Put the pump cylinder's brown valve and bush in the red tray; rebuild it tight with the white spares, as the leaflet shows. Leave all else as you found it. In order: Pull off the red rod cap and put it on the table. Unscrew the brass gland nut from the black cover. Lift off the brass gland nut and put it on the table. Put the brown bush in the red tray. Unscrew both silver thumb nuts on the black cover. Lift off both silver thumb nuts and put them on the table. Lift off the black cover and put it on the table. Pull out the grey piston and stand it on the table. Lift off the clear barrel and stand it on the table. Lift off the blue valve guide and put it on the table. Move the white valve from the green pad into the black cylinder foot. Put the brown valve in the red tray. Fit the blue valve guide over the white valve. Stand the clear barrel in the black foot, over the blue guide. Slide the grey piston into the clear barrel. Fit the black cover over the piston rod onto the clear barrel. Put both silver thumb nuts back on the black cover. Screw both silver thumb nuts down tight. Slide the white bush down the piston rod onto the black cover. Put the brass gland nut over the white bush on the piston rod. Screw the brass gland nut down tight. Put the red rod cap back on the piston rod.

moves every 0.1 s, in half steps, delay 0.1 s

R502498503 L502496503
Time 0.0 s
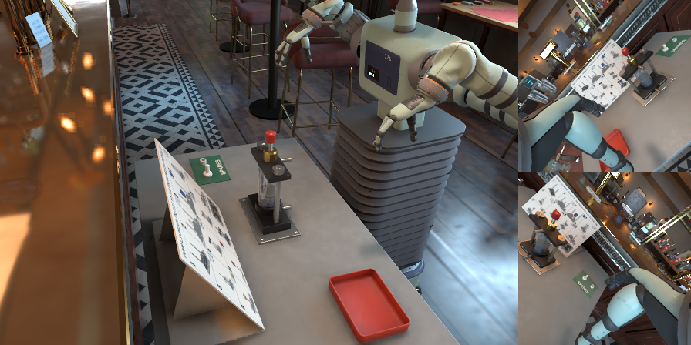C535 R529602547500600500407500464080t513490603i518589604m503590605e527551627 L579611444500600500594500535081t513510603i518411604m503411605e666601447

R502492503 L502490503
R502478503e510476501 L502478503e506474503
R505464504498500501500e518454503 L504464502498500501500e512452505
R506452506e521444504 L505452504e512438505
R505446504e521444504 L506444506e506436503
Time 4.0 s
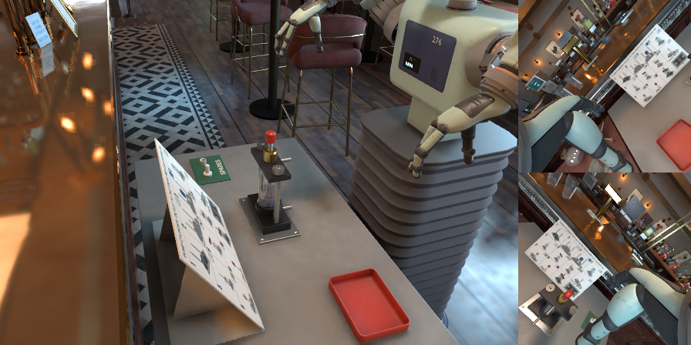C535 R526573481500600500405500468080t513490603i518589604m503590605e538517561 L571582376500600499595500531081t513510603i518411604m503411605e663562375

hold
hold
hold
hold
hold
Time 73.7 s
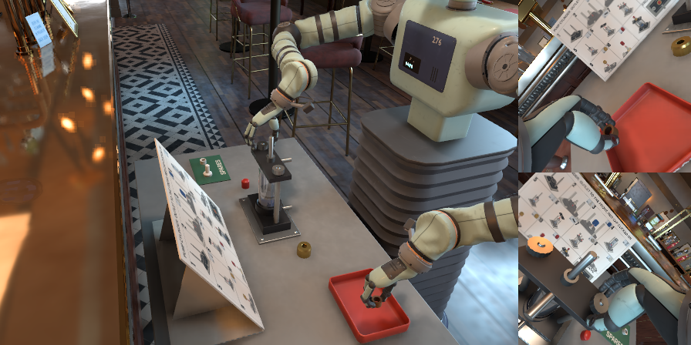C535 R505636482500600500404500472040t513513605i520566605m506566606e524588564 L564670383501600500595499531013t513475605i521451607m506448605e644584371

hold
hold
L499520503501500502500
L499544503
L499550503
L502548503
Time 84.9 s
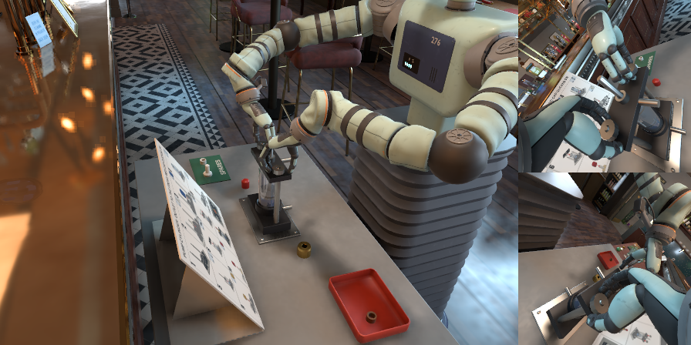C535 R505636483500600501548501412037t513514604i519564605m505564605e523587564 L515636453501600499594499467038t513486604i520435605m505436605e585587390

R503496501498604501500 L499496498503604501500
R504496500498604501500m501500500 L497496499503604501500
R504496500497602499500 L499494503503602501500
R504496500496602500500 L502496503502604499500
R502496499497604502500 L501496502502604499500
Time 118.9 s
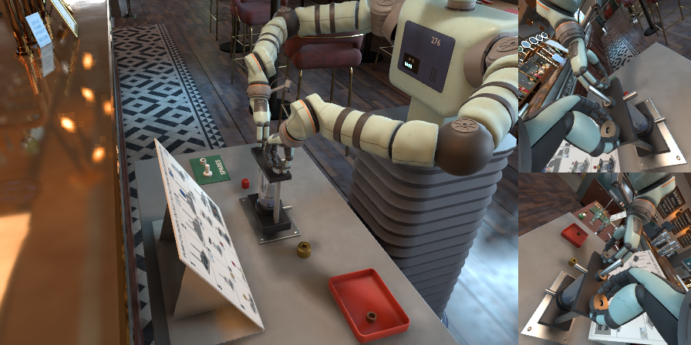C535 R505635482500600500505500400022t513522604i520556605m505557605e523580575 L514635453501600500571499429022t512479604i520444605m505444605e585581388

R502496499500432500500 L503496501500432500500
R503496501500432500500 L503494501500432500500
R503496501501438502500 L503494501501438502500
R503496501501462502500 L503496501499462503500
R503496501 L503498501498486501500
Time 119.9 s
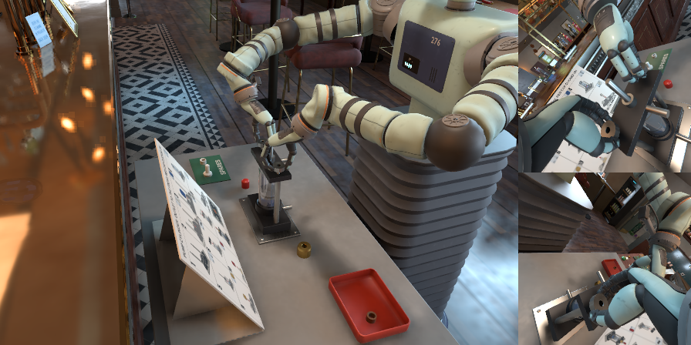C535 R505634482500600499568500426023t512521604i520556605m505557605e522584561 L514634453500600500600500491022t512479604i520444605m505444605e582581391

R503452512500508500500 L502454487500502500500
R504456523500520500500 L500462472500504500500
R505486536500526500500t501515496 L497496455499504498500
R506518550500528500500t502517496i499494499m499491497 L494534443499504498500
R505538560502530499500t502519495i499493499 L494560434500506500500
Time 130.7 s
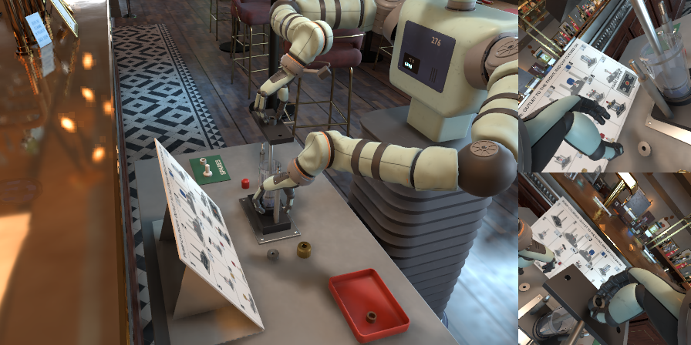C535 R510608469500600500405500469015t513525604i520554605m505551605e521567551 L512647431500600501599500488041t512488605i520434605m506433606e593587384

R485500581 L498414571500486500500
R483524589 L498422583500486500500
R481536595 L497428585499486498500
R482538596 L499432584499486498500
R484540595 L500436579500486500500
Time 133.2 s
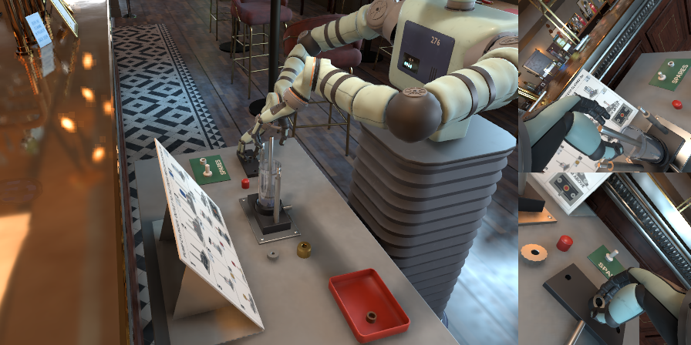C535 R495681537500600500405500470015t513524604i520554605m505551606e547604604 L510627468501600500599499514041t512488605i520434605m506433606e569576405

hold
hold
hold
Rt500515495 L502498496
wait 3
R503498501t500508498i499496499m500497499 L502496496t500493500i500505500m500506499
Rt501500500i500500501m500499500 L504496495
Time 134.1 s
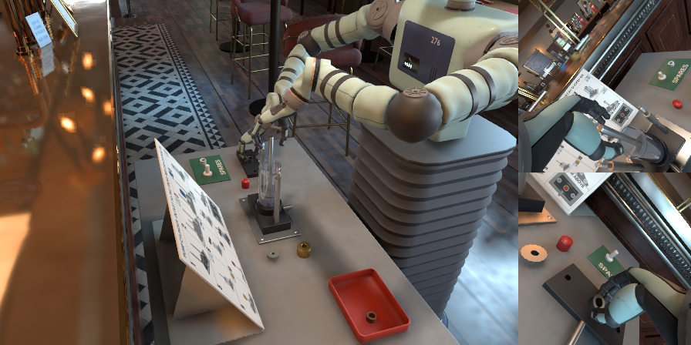C535 R495681537500600500405500470015t512524604i520554605m505551606e547604604 L510627468501600500599499514041t512488605i520434605m506433606e569576405

Rt500499500i500501500m500501500 Li500505500m500506500
Rt500498500i500501500m500502500 Lt500495500i500505500m500505500
Rt500498500i500502499m500502500 Lt500496500i500505500m500505500
Rt500497500i500503500m500503500 Lt500496500i500505500m500505500
R503496498t500492500i500509500m500511500 Lt500495500i500505500m500505500
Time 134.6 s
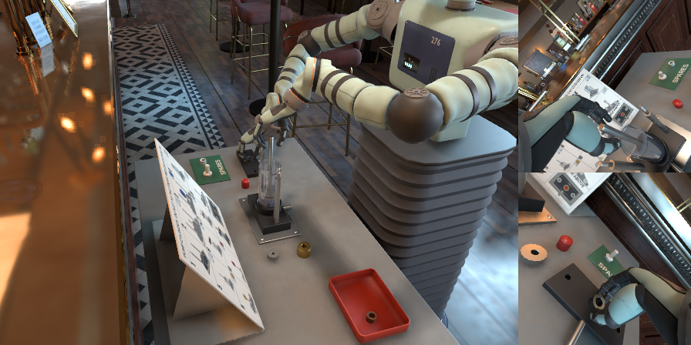C535 R495682537500600500405500470020t513522604i520556606m505553606e547604604 L510627467501600500599499514025t512479605i520442605m505442605e569576405

Rt500493500i500507500 Lt500495500i500505500m500505500
Rm500508499 Lt500495500i500505500m500505500
Lt500495500i500505500m500505500
Lt500495500i500505500m500505500
Lt500495500i500505500m500505500
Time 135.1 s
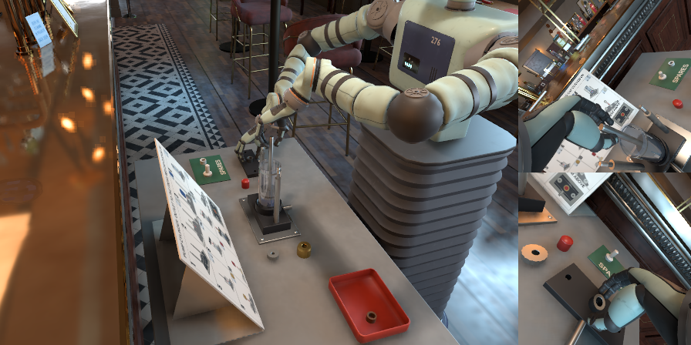C535 R495681537500600500405500470036t512515604i520564605m505564605e547604604 L510627467501600500599499514011t513473605i520449605m505449605e569576405

Lt500498500i500506500m500505500
Lt500497499i499502499m500501499
Lt501491497i499503498m500503498
Lt502485495i498504498m499505497
Lt502485495i499506498m499506497
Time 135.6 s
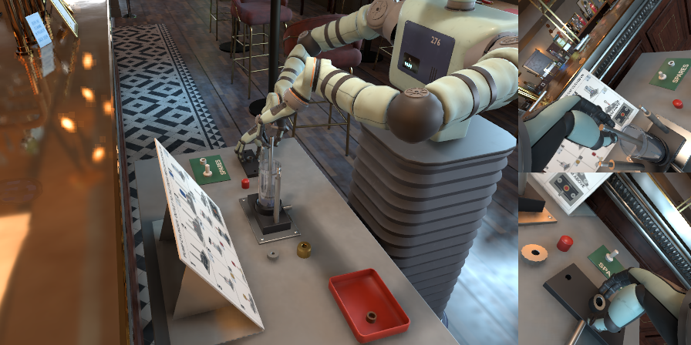C535 R495681537500600500405500470037t512515604i520564605m505565605e547604604 L510627467501600500599499514006t512471605i520452605m506453605e569576405

Li498507498m499507497
Lt501487495i498508497
hold
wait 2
R501496497
R502496496
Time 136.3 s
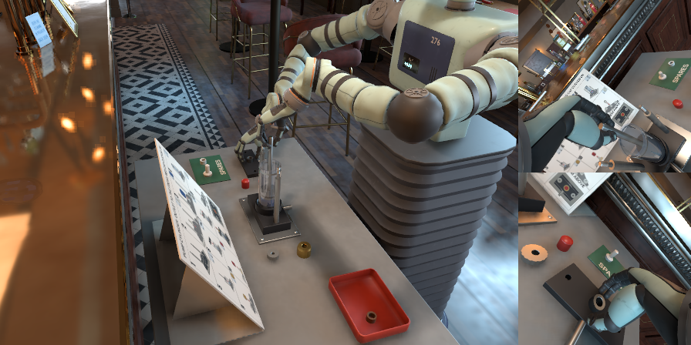C535 R495681537500600500405500470037t512515604i520564605m505565605e547604604 L510627467501600500599499514003t513469604i520452606m505454605e569576405

hold
hold
hold
R502474499t500495500i500506500m500505500 L503476498
R502448496t500489500i500511500m500511500e489468509 L503454498
R505426485t500484500i500516500m500515500e483460507 L503444498501500502500
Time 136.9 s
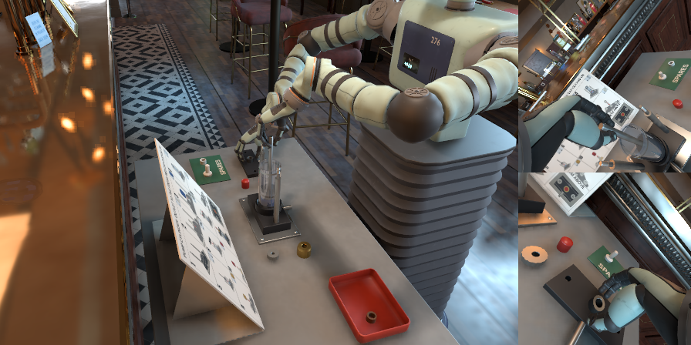C535 R495679537500600500405500470039t512514604i520565605m505566605e547603605 L510625467501600500599499514003t513469604i520452606m505454605e569575405

R510416469t500486500i500513500m500514500e482464501 L503442498
R514422445i500508500e475480482 L503444498
R517430423m500504500e466496462 L502442499
R520442412e461508446 L502444499
R521450406e462512436 L502444499
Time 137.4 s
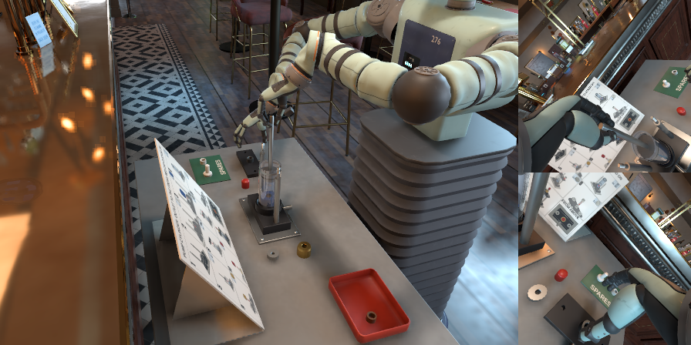C535 R498660525500600500405500470073t512497605i520582606m505583605e541596602 L510610467500600501599500514003t513469604i520452606m505454605e569566404

R520450404e462512427 L502442499
R523450405e463508422 L504440495t500487496
R523452405500498500500e466506418 L507432484500498500500
R523450405e469500412 L509424467500496500500
R523452405e474496409 L514446441500494500500
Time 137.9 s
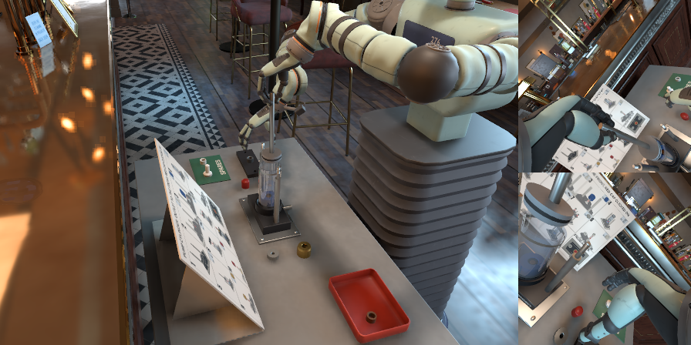C535 R503647500500600500405500469074t512496605i520582606m505583605e531598582 L510595466500600501599500515003t512469604i520452606m505454605e571556404

R523452405e479490405 L518468420500494500500
R521454409e484486410 L520488404500494500500
R519460417 L520498396500494500500
R517484434 L522502395499494498500
R514512452 L521502397497494499500
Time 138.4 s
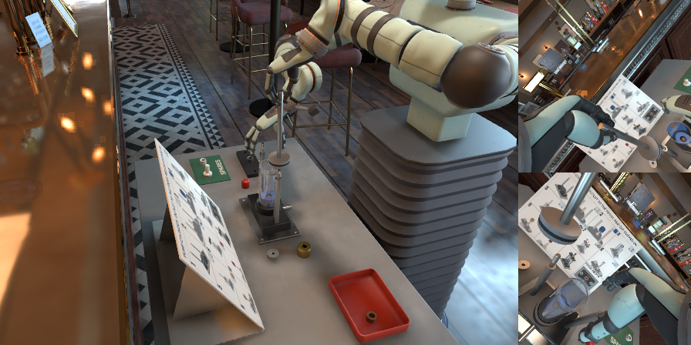C535 R508635474500600501405501469074t512496605i520582606m505583605e526596557 L514588443500600501598500520003t512469605i520452606m505454605e584553389

R509530476 L521512402497494499500
R504540495 L518526408500494500500
R500540504 L515552426500494500500
R500534504 L511576447497494499500
R502522503 L507592473497494499500
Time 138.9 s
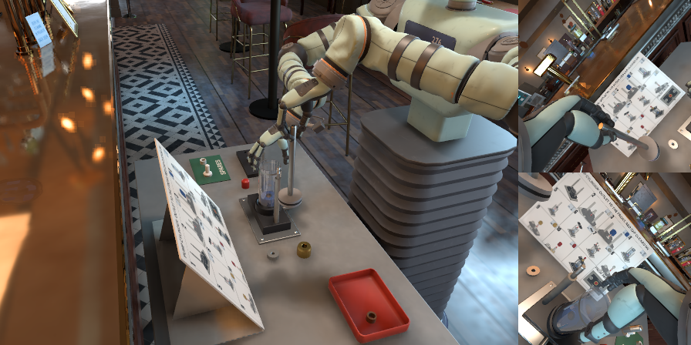C535 R510643467500600501405500469074t512496605i520582606m505583605e528600550 L519595417500600501597500525003t512469605i520452606m505453605e601559377

R501510502 L502600492500496500500
L501604502500496500500
R502498503 L502602503
L503602505499496503500
L503600505
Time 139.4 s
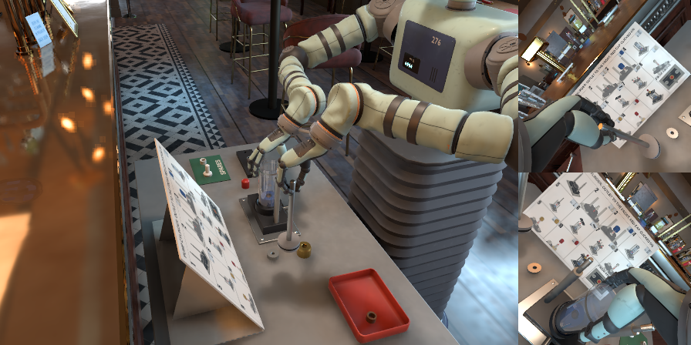C535 R510647467500600500405500469074t512496605i520582606m505583605e529602550 L520624412501600500596499529003t512469605i520452606m505453605e603574376

L502584503500498500500
L502564503500498500500
L502540503
L502520503
L502506503
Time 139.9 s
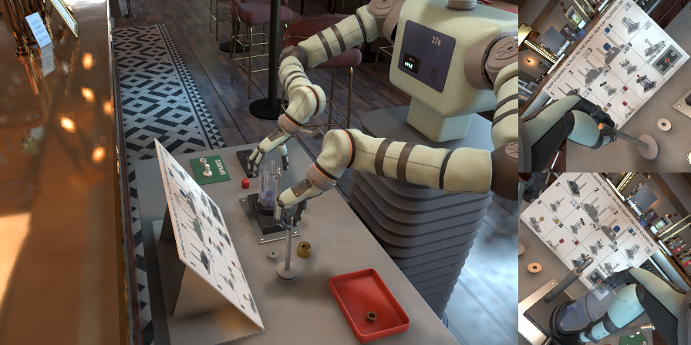C535 R510647467500600500405500469074t512496605i520582606m505583605e529602550 L520646413501600500595499531003t512469605i520452606m505453605e603586378

L502498503
hold
hold
hold
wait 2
R500498504
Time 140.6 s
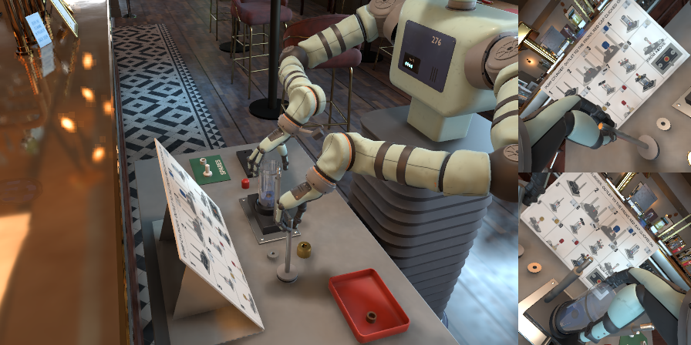C535 R510647467500600500405500469074t512496605i520582606m505583605e529602550 L520647413500600500595500531003t512469605i520452605m505454605e603587379

hold
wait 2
R502496503t500505500i500496500m500495500 L501500502t500494498i499504499m500503499
R505496504 Lt500499500i500501500m500501500
Rm500495500 Lt500501500i500499500m500499500
Rt500504500i500497500m500495500 Lt500501500i500498500m500498500
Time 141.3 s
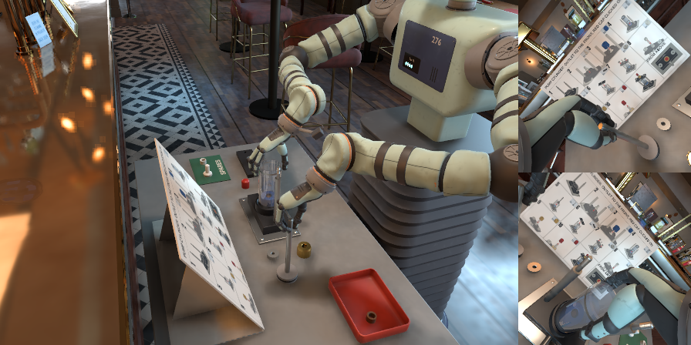C535 R510647468500600500405500469067t512500605i520579606m505579605e529602551 L520647413500600500595500531005t512470605i520452606m505453605e603587379

Rt500504500i500497500m500495500 L501498502t500502500i500497500m500497500
Rt500504500i500496500m500495500 Lt500502500i500497500m500496500
Rt500504500i500497500m500495500 Lt501508499i500492500m500492500
Rt500504500i500496500m500495500 Lt501508500i500492500m500491500
Rt500499500m501500500
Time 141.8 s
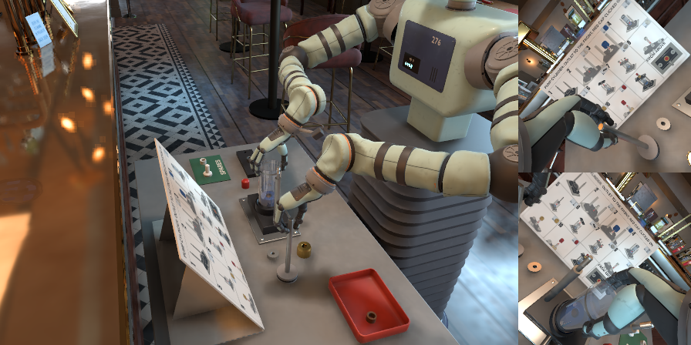C535 R510647468500600500405500469056t512505605i520575606m505573605e529602551 L520647413500600500595500531014t512474605i520447606m505448605e603587379

Rt500499500i500496500m500501500 Lt500503500m501496500
Rt500503500i500501500m500499500
Rt500508500i500499500m500496500
Rt501513500i500497500m500494499
Ri499495500m500494499
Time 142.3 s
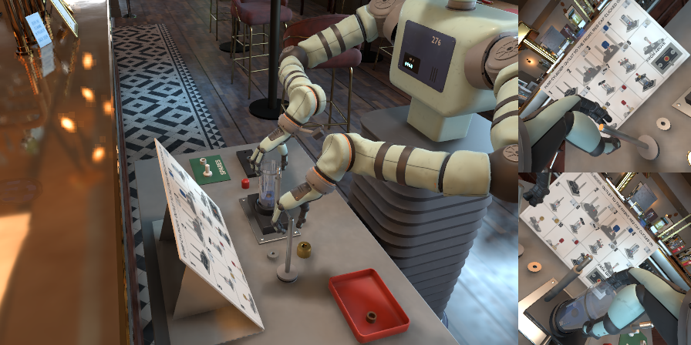C535 R510647468500600500405500469055t513505605i520573606m505573605e529602551 L520647413500600500595500531026t512480605i520441606m506441605e603587379

Ri499495500m500493499
hold
Ri500495500
hold
L500496504
L501496506
hold
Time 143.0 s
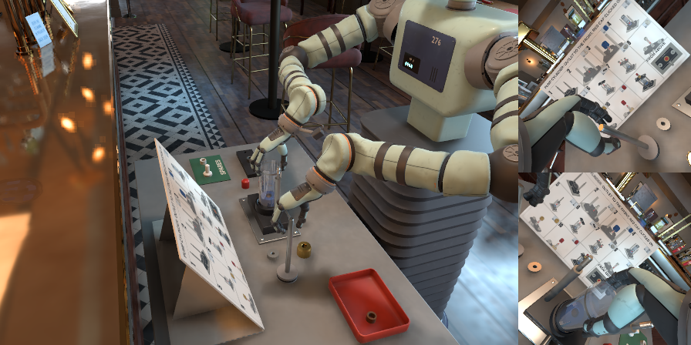C535 R510647468500600500405500469053t513506605i520573606m505572605e529602551 L520647413500600500595500531026t512480605i520441606m506441605e603587379

hold
hold
R502478503 L501474502t500504500i500496500m500496500
R502458503 L502452503t500510500i500490500m500490500
R501448502 L501438506t500514500i500487500m500486500
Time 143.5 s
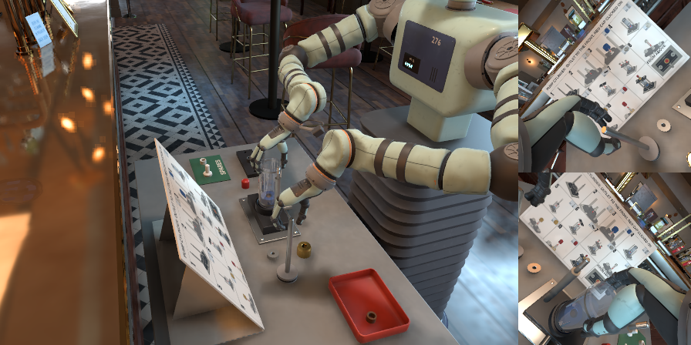C535 R510644468500600500405500469053t513506605i520573606m505572605e529601551 L520644413500600500595500531030t512482605i520439606m506439605e603586379

R504446502498500501500 L500436512
R512444509e488470503 L496444533
R524444514 L491456556
R541460522 L487470580
R557482534 L485480597
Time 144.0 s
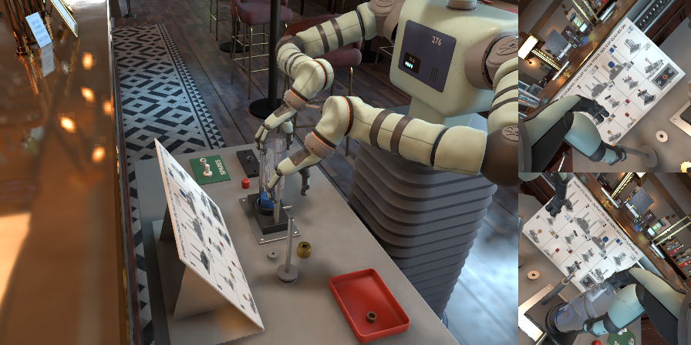C535 R514630470500600499405499469053t513506605i520573606m505572605e526595551 L518630422500600500595500531055t512494605i520428606m506427605e598580379

R562500547 L484484607
R558512559t499511499 L483484610
R541526573 L483484610
R521534583 L484490607
R511540589 L485514601
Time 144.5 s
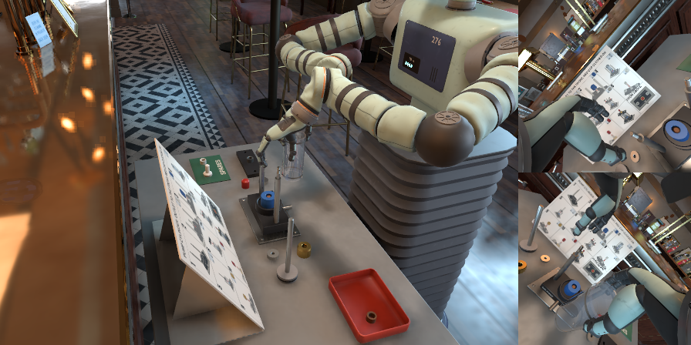C535 R527634485499600499405499469053t512507605i520573606m505572605e526597562 L513626451500600500595500531055t512495605i520428606m506427605e579581394

R507544591 L487540591
R507544591 L492568561
R507542586 L498592529e498552532
R506546573 L502604508e508556521
R506550557 L503606498e515558517
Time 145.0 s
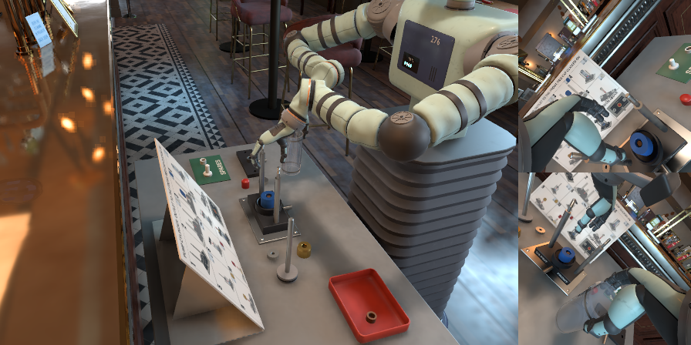C535 R528646510500600499405499469053t512507604i520572606m505572605e535600588 L510644468501600500595499531055t512495605i520428606m506427605e570590410

R505550532 L502596496e516552516
R504548514 L502582496e514542515
R502536503 L504562495e511530510
R502520499 L502542496
R502506499t501511500 L503524498
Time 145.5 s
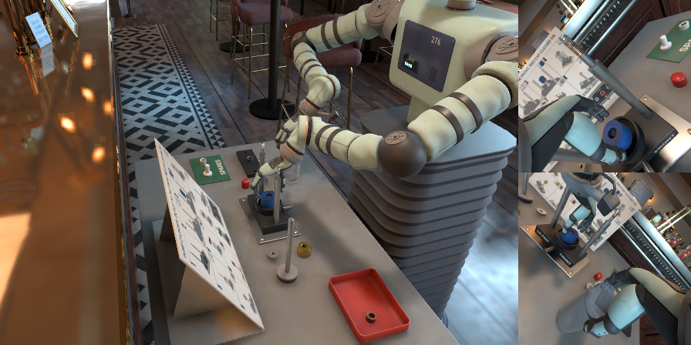C535 R528659516500600499405500469053t512507604i520572606m505572605e541603597 L510667468501600500595499531055t512495605i520427606m506427605e572602415

L503508498
L503502498
hold
hold
hold
L502496499
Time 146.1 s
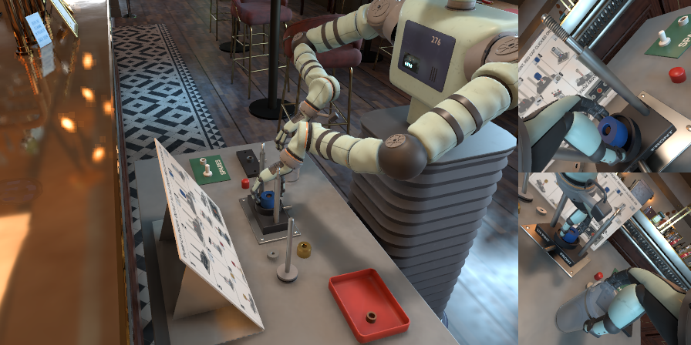C535 R528660516500600500405500469053t512507605i520572606m505572605e542604597 L510669468500600500595500531055t512495605i520427606m506427605e573604416

hold
L502496496
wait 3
Rt501505500i499498500m500497500 Lt500496500i500503500m500505500
Rt501500500i500499500m500499500
Rt500499500i500501500m500501500 Lt500496500m500505500
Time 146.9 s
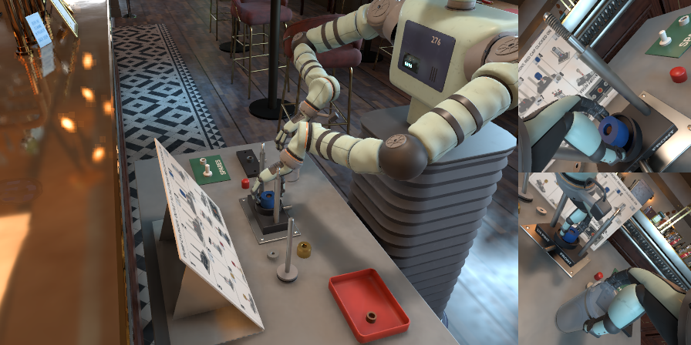C535 R528660516500600500405500469054t513506605i520573606m505572605e542604597 L510669468500600500595500531052t512493605i520429606m506429605e573604416

Rt500499500i500502500m500502500 Lt500496500i500503500m500505500
Rt500498500i500503500m500503500 Lt500496500i500504500m500505500
Rt500497500i500503500m500503500 Lt500496500m500505500
Rt500492500i500508500m500509500 Lt500496500i500505500m500505500
Lt500496500i500506500m500505500
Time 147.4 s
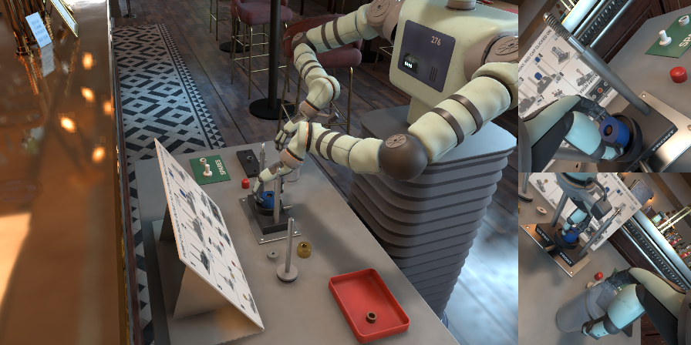C535 R528660516500600500405500469060t513503605i520576606m505576605e542604597 L510669468500600500595500531040t512488605i520434606m506436605e573604416

Lt500501500i500506500m500501500
Li500507500
Rt500499500 Lt500495499i500502499m500503499
Lt501489499i499503499m500505499
Lt501491499i499501499m500504499
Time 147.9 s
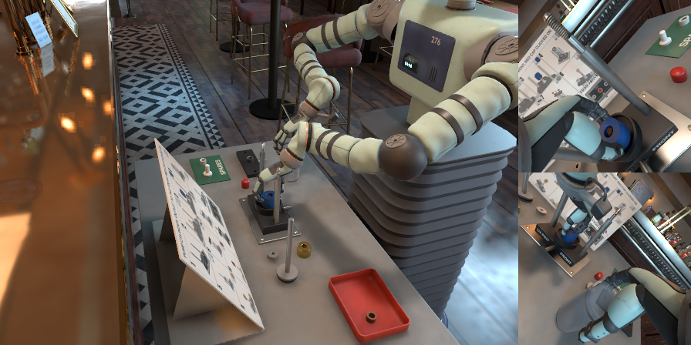C535 R528660516500600500405500469074t513496605i520583606m505583605e542604597 L510669468500600500595500531037t512488605i520439606m506438605e573604416

Lt501491499i499503499
Li500504499
Lm500504499
hold
Lt500491499
hold
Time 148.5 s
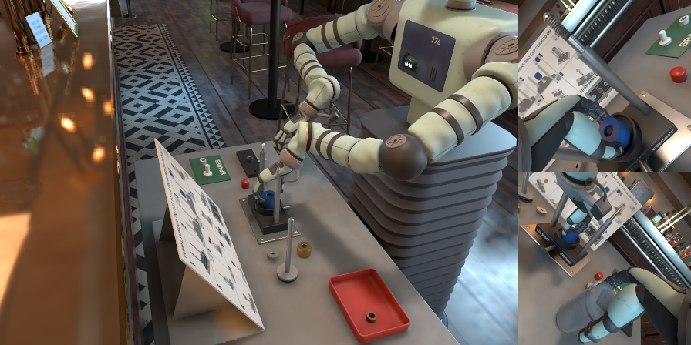C535 R528660516500600500405500469074t513496605i520583606m505583605e542604597 L510669468500600500595500531036t513487605i520438605m506438605e573604416

Lm500505499
hold
R503498498 Li499505499
Lt501490498
R503496498
Lm499505498
hold
R502494499 L502494499t501489498
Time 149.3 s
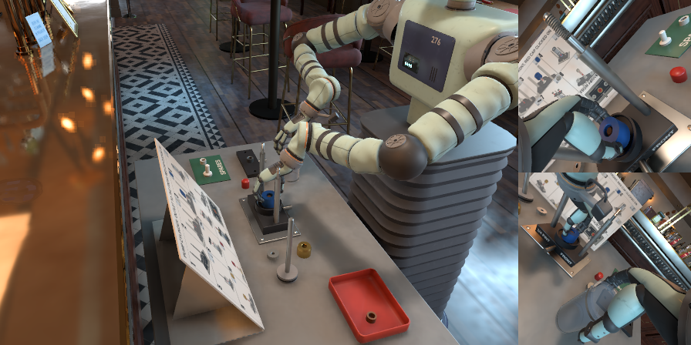C535 R528660516500600499405500469074t513496605i520583606m505583605e542604597 L510669468500600500595500531036t513487604i520438605m506439605e573604416

R502476499 L502476499t500489499
R502454499 L503456501
R499438498 L504448500
R493434500e479460501 L507444500
R468448500 L523446503
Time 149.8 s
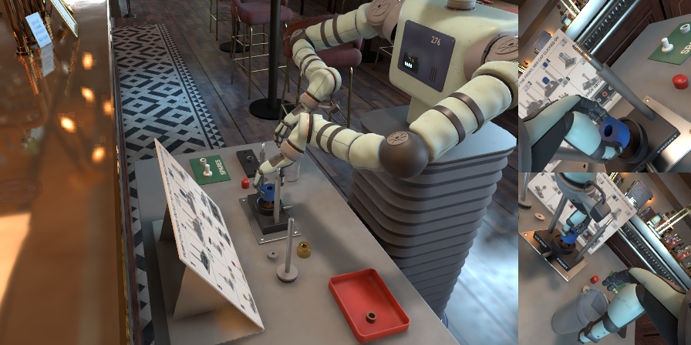C535 R528651516500600499405500469074t513496605i520583606m505583605e540600597 L510662468500600500595500531036t513487604i520438605m505439605e573601414

R441468502 L542454505e502480480
R423498503 L562472507e508492479
R415524506 L577492505e517508478
R410536504 L583512491e528518469
R405538505 L582526470e538520459
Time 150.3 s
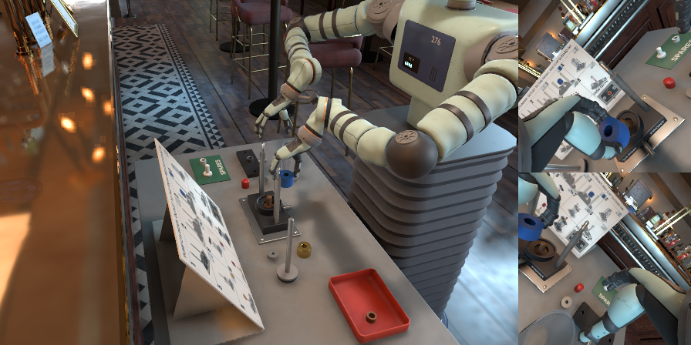C535 R511647517501600500405501469074t513496605i520583606m505583605e537592598 L523653469500600500595500531036t513487604i520438605m505439605e575599408

R404540506 L575538449e551518449
R404538506 L566544435e559514442
R404538503 L563546430e563506442
R405542505 L563550430e565504445
R406540506 L555550440e559504458
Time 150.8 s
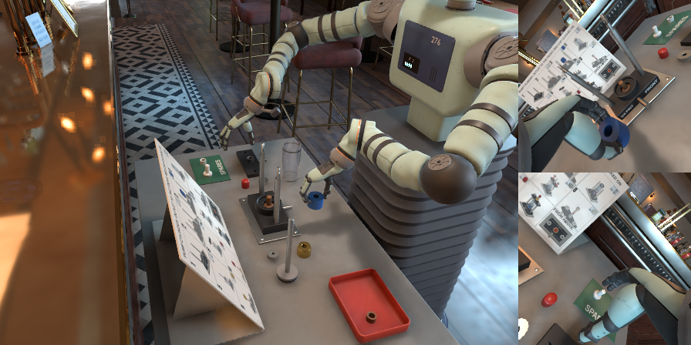C535 R484659518501600500405501469074t513496605i520583606m505583605e534594592 L542663456500600500595500531036t513486604i520438605m505439605e589603394

R409538507 L544552453e547506473
R427530506 L528554472e529512490
R449522504 L513552487e514520504
R474514504 L507538496e506516506
R494508501 L503520501
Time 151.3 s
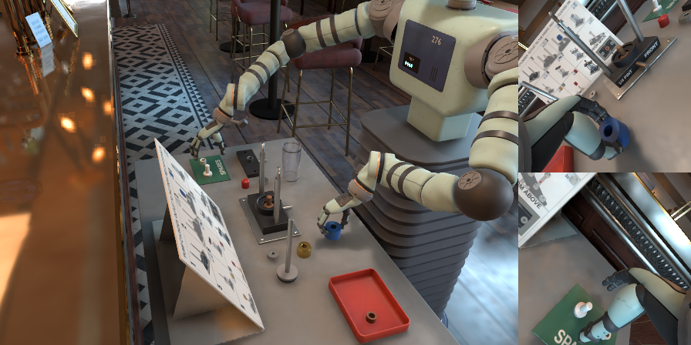C535 R462668519501600499405501469074t513496605i520583606m505583605e530597579 L552679445500600500595500531036t513486604i520438605m505439605e600606388

L503506501
L503500501
hold
hold
hold
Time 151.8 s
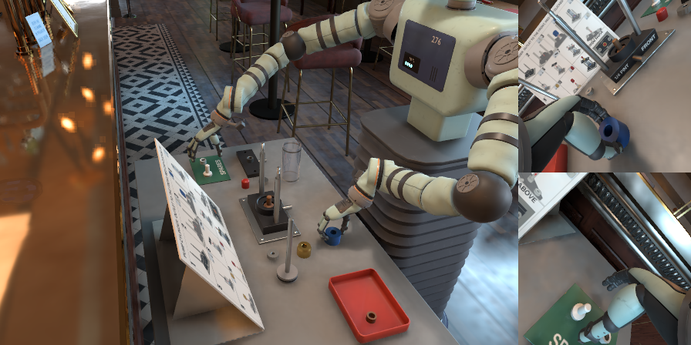C535 R461670519500600500405500469074t513496605i520583606m505583605e530598578 L552682445500600500595500531036t513486604i520438605m505439605e601607389

hold
L501498502t499489498m501505499
hold
hold
hold
R503512498t500505500i500495500m500495500 Lt500494500i500503500m500503500
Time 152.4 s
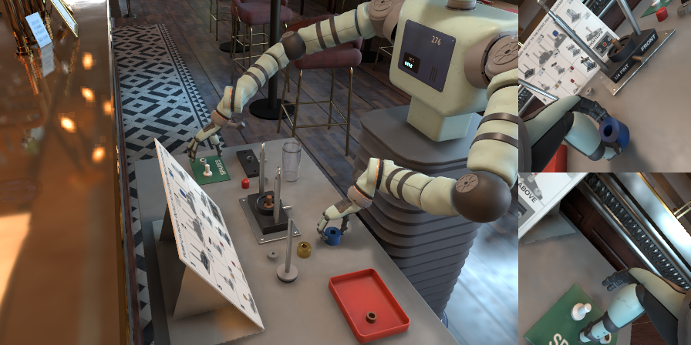C535 R461670519500600500405500469074t513496605i520583606m505583605e530598578 L552682445500600500595500531036t511486604i520438605m506438605e601607389

R505528497t500511500i500490500m500489500 Lt501500500i499500500m499500500
R503534498t500511500i500489500m500488500 Lt500501500i500499500m500499500
R502532499t500510500i500490500m500488500 Lt500501500i500498500m500498500
R503520498t500510500i500489500m500488500 Lt500502500i500498500m500498500
R503506501t500510500i500489500m500488500 L502494499t500503500i500497500m500497500
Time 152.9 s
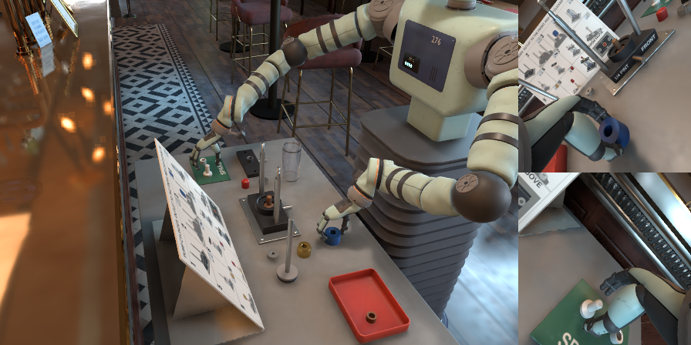C535 R461678519500600500405500469048t513508605i520570606m505569606e531602575 L552682445500600500595500531039t511488604i520436605m506436606e601607389

R503500501t500510500i500495500m500495500 L503476501t501508500i500491500m500491500
Rt500503500i500494500m500496500 L499456503t501506500
Rt500504500 L493442511500502500500t501503500
Rt500502499i500497499m500497499 L484436521500504500500e472474500
Rt500508499i500496499m500495499 L468448537500506500500e456480516
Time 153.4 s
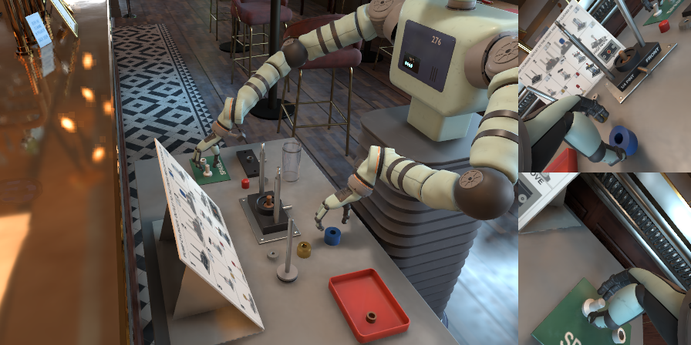C535 R461678519500600500405500469029t513518605i520559606m505559606e531603574 L550672446500600500595500530054t512495605i520428605m506428606e600604388

Rt500501500i500500499m500499500 L454458555500508500500e446494534
Ri500501500m500501500 L445462567500508500500e440498547
Rt500498500 L439464570500508500500e436496556
Rm500501500 L437466567500508500500e438490557
L433468560501508502500e445486553
